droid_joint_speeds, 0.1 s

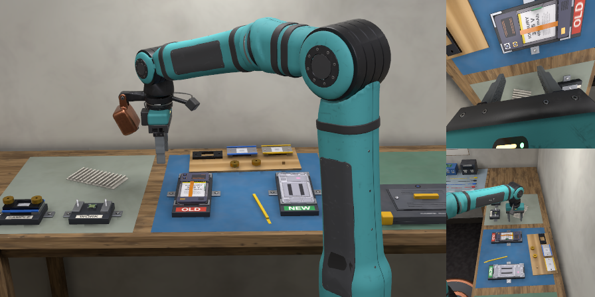R joints -14 1 106 0 73 -48, 637 142 95, 0 1 -100, -88 47 1, 67. Camera -651 640 696, 81 -42 -40, -47 -88 -2

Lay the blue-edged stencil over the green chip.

[0.46, 0.05, -0.06, 0.00, 0.00, -0.50, 0.40]
